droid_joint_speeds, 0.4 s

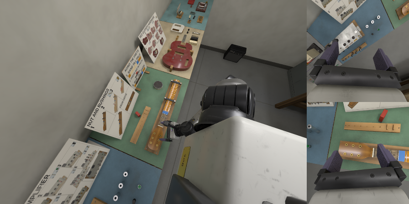R joints -34 49 -49 135 -46 -52 -110, 166 -187 177, 72 20 -67, 26 -96 0, 94. L joints 38 113 -31 144 -74 63 -9, 293 376 534, 25 -16 -95, -74 -67 -8, 94. Torso joints 693. Base. Head -69 66. Camera 182 -56 889, 15 -39 -91, -93 -36 0

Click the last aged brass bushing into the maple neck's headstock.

done
